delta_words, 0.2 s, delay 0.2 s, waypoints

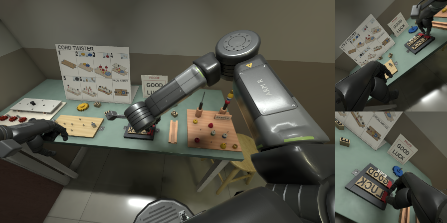R -81 465 339, 0 100 0, 9 0 100, 1, tips 15 35 125, 16 58 125, 6 44 74, -10 40 66, -22 39 59. L -360 381 203, 0 100 0, -15 0 -99, 24, tips 16 -20 124, 16 -73 125, 6 -43 74, -10 -40 66, -21 -39 59. Base. Head -20 45. Camera 526, 1 73 69, 100 -1 0

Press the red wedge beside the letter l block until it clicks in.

R right 90 up 60 away 20 tipaway 0 open 39t500475499i499526500m500500500r500500499l501500499 L right 1 close 1t500500500i500500500m500500500r500501500l500500500 B500500500 E501500
